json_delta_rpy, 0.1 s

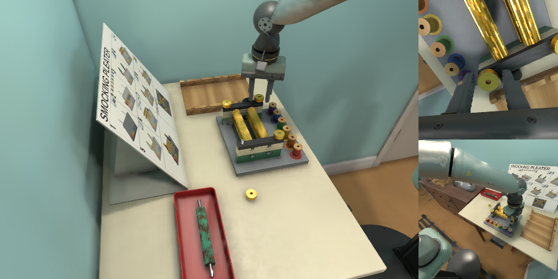R 475 -359 101, 0 0 -100, 92 -38 0, 35. Camera 761 275 612, -15 -69 -71, -98 22 -1

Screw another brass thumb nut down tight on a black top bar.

{"arm": {"rotation": {"roll": 0.0, "pitch": 0.0, "yaw": 12.5}}}
